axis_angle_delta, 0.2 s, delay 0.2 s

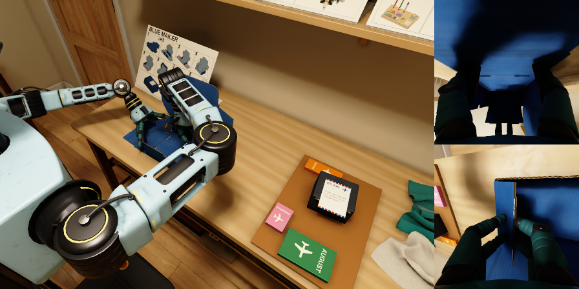R 494 -74 121, 0 -34 -94, -1 94 -34, 0, tips 19 -6 131, 19 9 132, -19 9 131, -19 -7 130. L 501 135 27, 1 -71 -71, 100 0 1, 112, tips 20 62 133, 19 -68 130, -19 -94 114, -19 90 116. Base. Camera 41 -485 743, 57 40 -72, 59 -81 2

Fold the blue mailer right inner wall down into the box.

right position: 0.2 -7.1 0.4; rotation: 1.00 0.01 0.01 27.5; gripper: 1.0; thumb: 0.0 -0.7 0.0; index: 0.0 0.6 -0.1; middle: 0.0 0.6 -0.1; ring: 0.0 -0.7 0.0
left position: -0.2 -0.1 -0.7; rotation: -0.01 0.95 -0.31 1.1; gripper: 9.9; thumb: 0.2 -0.7 0.2; index: 0.0 0.3 0.1; middle: 0.0 0.1 0.1; ring: 0.0 0.0 0.0
base: 0.0 0.0 0.0
